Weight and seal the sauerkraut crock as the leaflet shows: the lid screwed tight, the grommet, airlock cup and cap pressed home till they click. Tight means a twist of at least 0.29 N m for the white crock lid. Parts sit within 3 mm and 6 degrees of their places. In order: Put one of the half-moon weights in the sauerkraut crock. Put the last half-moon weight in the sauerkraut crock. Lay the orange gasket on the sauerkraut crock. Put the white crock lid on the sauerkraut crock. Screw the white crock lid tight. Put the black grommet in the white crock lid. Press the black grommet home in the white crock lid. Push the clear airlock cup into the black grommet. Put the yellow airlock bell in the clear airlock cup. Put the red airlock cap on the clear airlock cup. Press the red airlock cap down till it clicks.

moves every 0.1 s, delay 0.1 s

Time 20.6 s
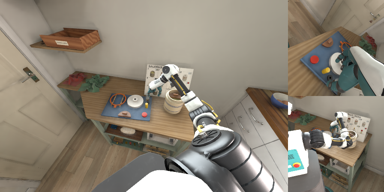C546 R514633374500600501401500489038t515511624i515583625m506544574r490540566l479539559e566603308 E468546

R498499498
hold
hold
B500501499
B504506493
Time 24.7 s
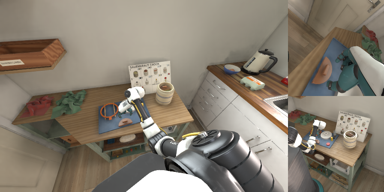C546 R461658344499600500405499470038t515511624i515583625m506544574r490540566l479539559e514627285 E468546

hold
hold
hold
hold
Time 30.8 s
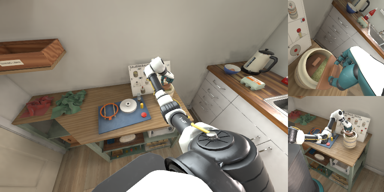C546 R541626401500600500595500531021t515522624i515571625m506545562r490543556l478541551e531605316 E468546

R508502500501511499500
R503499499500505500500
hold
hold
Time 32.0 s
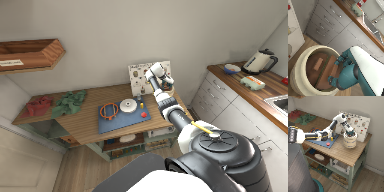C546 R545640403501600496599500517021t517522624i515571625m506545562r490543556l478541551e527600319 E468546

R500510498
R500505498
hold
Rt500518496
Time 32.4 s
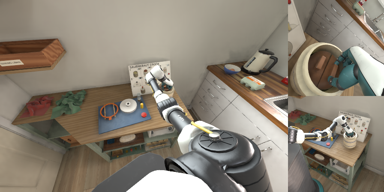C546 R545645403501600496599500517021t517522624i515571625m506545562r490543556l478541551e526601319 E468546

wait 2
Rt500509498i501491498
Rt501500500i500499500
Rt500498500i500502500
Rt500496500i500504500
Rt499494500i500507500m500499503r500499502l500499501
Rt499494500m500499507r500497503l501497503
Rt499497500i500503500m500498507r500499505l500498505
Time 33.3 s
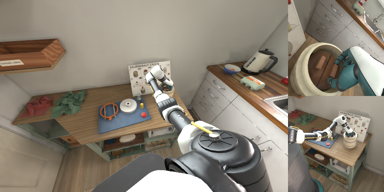C546 R545645403501600496599500517030t516516624i515578626m506544564r490542557l478541552e527601319 E468546

Rm500500506r500499503
R499492498m500500505r500500502l500500502
R499481498m500501504r500500502l501500502
R498472499500497500500t500505500i500495500r500500505l501500504
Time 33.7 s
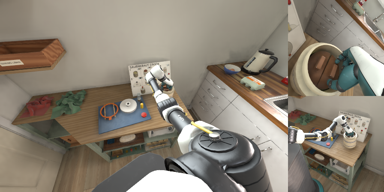C546 R545643403501600496599500517032t516514624i515579625m506543573r490541561l478539556e527601319 E468546

R495470499500492500500
R488474499500483500500t500502500i500498500
R481480498500475500500t500508499i501493499m500500499r500500499l500500499
R473485497500469500500t500502500i500496500m499500500r500499500l500500499
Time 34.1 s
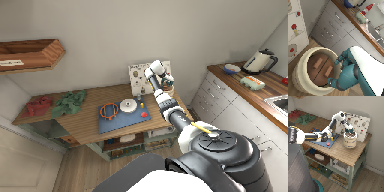C546 R542633403501600496595500532027t516518624i515575625m506544574r490541566l479539560e528602318 E468546

R466487495500466500500t500508499i501490499m500500498r500500499l500501498
R461490493501465500500t499497500i499503500m500500501r500500501l500500501
R458494491501465500500
R456499489501465500500
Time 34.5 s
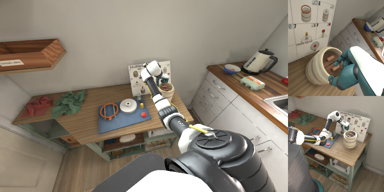C546 R528629401503600498569499572020t515522624i516571625m506544574r490540565l478539559e528609312 E468546

R455502487500466501500
R453504485500465501500
R451506484500466501500
R450509482501465501500
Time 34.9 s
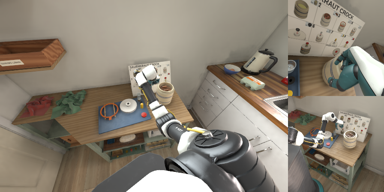C546 R510630397503600500528499596025t515519624i515574625m506544574r490540566l478539560e525616305 E468546

R450511481501466501500
R449513479500466501500
R449514478500466501500
R448515476500465502500
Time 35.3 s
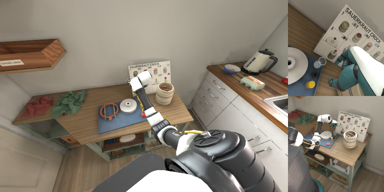C546 R489636390502600501480499598025t515519624i515574625m506544574r490540566l478539560e520620298 E468546

R448516475500465502500
R448518473500465501500
R449519472500466501500
R450520471499466501500
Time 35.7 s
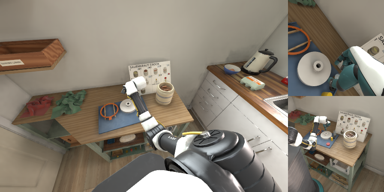C546 R468643380500600502437498577025t515519624i515574625m506544574r490540566l478539560e512622292 E468546

R451519471499465501500
R452520470500465501500
R455519470500466501500
R458520469499466501500
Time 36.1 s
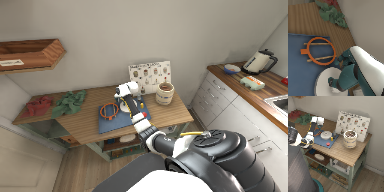C546 R449652368498600501408498539025t515519624i515574625m506544574r490540566l478539560e504621290 E468546

R460519469499465501500
R464518470500466502500
R469516472500469502500
R476512477500474502500
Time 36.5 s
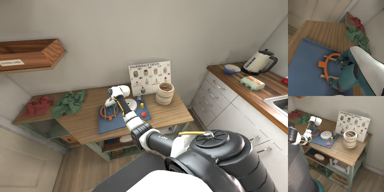C546 R433660357497600499400497492025t515519624i515574625m506544574r490540566l478539560e495616291 E468546

R483508482500481501500
R491504489500489501500
R496501494
R500499499500499500500
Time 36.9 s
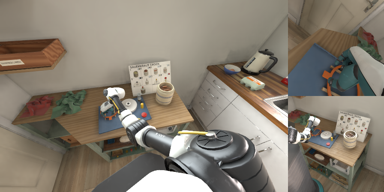C546 R427664350496600498405495469025t515519624i515574625m506544574r490540566l478539560e490611293 E468546

hold
R500498499
R500500499
R500507499
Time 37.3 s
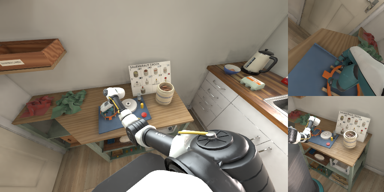C546 R427664351496600498405495469025t515519624i515574625m506544574r490540566l478539560e490611294 E468546

R501515500501501500500
R501519500
R501520500
R500517500
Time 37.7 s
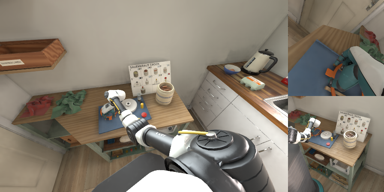C546 R428670351496600499405496470025t515519624i515574625m506544574r490540566l478539560e491611294 E468546

R499514499
R499508499
hold
hold
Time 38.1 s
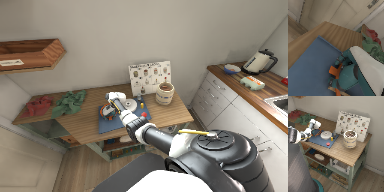C546 R427676351496600499405496470025t515519624i515574625m506544574r490540566l478539560e490609296 E468546

Rt500506500i500495500
Rt500512500i500489500
Ri500489500
Rt500510500i501488500
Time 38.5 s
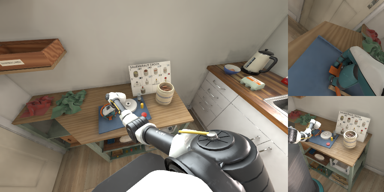C546 R427676351496600499405496470013t515527624i515567625m506544574r490540566l478539560e490609296 E468546

Rt500508500i500495500
Rt501506498i501491497m500500499r500500499l501500499
Rt502517493i503481492m500500497r500500497l501500497
Rt503525489i505474488
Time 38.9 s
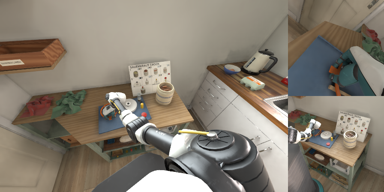C546 R427676351496600499405496470008t515530624i515562625m506544574r490540565l479539559e490609296 E468546

Rm500500497r500500497l501500497
Rt503528489i505475489m500500497r500500497l501501497
Rm500500497r500500497
Rm500500497r500500497l500500498
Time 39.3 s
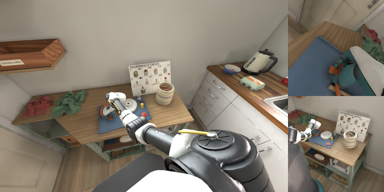C546 R427676351496600499405496470007t515530624i515561625m506544570r490540561l479539555e490609296 E468546

Rm500500497r500501497l500500498
hold
R500492499m500500497r500501498l500501498
R500482499
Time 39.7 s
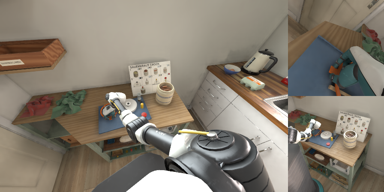C546 R427676351496600499405496470008t515531624i515561625m506544567r490541558l479540553e490609296 E468546

R503471500m500500497r499501498l500501499
R508464503500499500500
R519462510500497500500
R532461518499497500500
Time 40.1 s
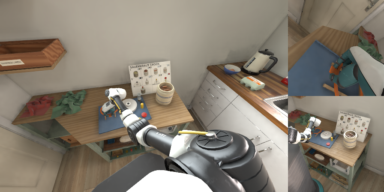C546 R430664353495600499405495469008t515531624i515561625m506544563r490542556l478541551e491611295 E468546

R544463524499497500500
R549467525
R552470525500498500500
R553472524
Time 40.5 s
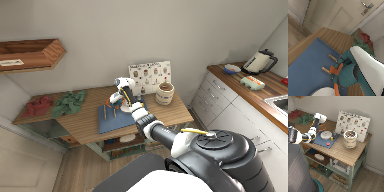C546 R447650362495600499406495466008t515531624i515561625m506544563r490542556l478541551e501611301 E468546

R554473522
R556474522500500499500
R556476520
R557476520
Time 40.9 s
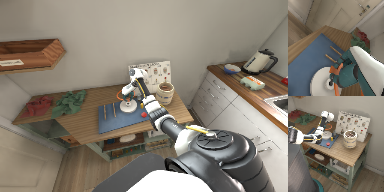C546 R469640372496600499407496465008t515531624i515561625m506544563r490542556l478541551e516610310 E468546

R557477518500501500500
R558477517500502500500
R559479515500502499500
R560481513500503499500
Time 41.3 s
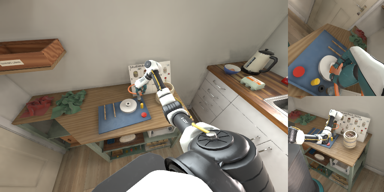C546 R492632379496600499406496466008t515531624i515561625m506544563r490542556l478541551e534604316 E468546

R562484512501503500500
R563487510501504500500
R562493508500505500500
R562500506499506499500
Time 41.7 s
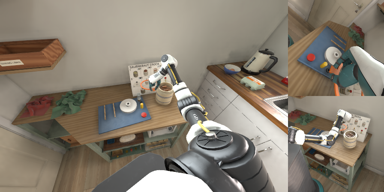C546 R517626384496600500404496471008t515531624i515561625m506544563r490542556l478541551e552597319 E468546

R560507504499506499500
R554512502500506500500
R544513500500506500500
R531511499500505500500
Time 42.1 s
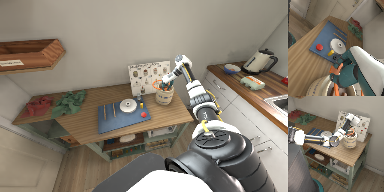C546 R541630387496600499402496479008t515531624i515561625m506544563r490542556l478541551e565591317 E468546

R517506498
R507502498501501500500
hold
hold
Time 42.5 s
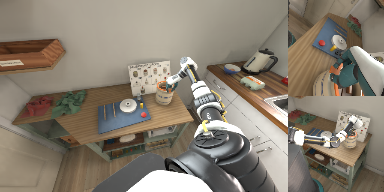C546 R547633387496600499402496483008t515531624i515561625m506544563r490542556l478541551e569589315 E468546

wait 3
R499498498
hold
hold
R499500497504500501500
R500502496508500501500
R501505495511500501500
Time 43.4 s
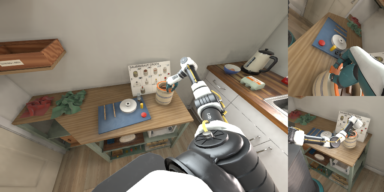C546 R547633387495600501402496483008t515531624i515561625m506544563r490542556l478541551e571590314 E468546

R500506496511501502500
R500511496
R499516497503500501500
R498517499
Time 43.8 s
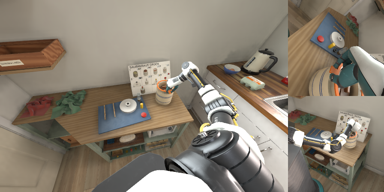C546 R547637386494599514402496483008t515531624i515561625m506544563r490542556l478541551e580589308 E468546

R499513499
R499505499
hold
hold
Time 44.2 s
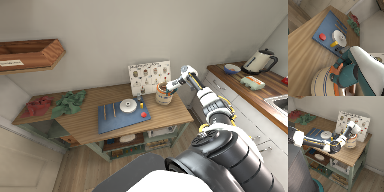C546 R547643386494599515402496482008t515531624i515561625m506544563r490542556l478541551e579592307 E468546

hold
Rt502515496i502487496
Rt501500500i500499500
Rt500498500i500502500
Rt500496500i500504500
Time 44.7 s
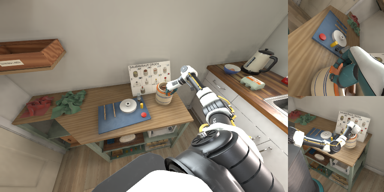C546 R547643386493599515402496482009t515529624i515562625m506544563r490542556l478541551e578592307 E468546

Rt500493500i500508500m500500502r500499502l500499502
Ri500508500m500497504r501497503
Ri500505500m500499507r500499506l500499505
Rt500499500m500500506r500500504l501499503
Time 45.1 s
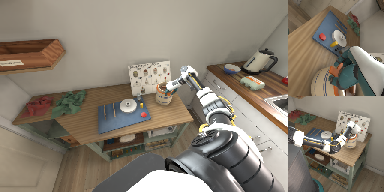C546 R547643386493599515402496482019t515523624i515570625m506543565r490540558l478540553e578592307 E468546

R500492499m500501506r500500503
R499481499m500501504r500500502l500500502
R492469498499501499500t500488500i500512500r500500502l500500502
R480464498497501498500t500486500i500514500r500500502
